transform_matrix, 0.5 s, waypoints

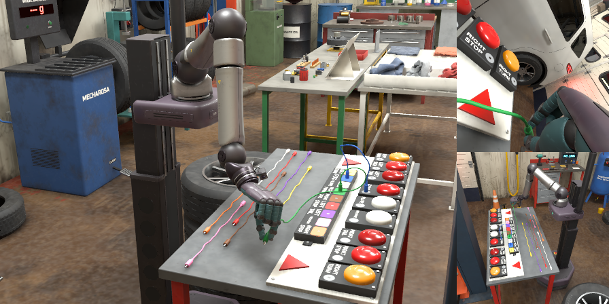R 475 -443 105, 13 -45 -88, 93 -25 27, 1, tips 11 34 125, 16 56 126, 7 45 63, -10 43 56, -22 42 51. Base. Camera 877 -1640 764, -37 87 -33, 92 38 -2
matrix: 0.343 0.931 0.128 0.475 0.854 -0.252 -0.455 -0.443 -0.391 0.266 -0.881 0.105; gripper: 0.001; thumb: 0.011 0.034 0.125; index: 0.016 0.056 0.126; middle: 0.007 0.045 0.063; ring: -0.010 0.043 0.056; little: -0.022 0.042 0.051
base: 0.000 0.000 0.000

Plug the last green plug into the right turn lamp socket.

matrix: 0.611 0.747 0.261 0.537 0.775 -0.632 -0.006 -0.468 0.160 0.206 -0.965 0.174; gripper: 0.000; thumb: 0.015 0.049 0.120; index: 0.018 0.043 0.121; ring: -0.010 0.044 0.055
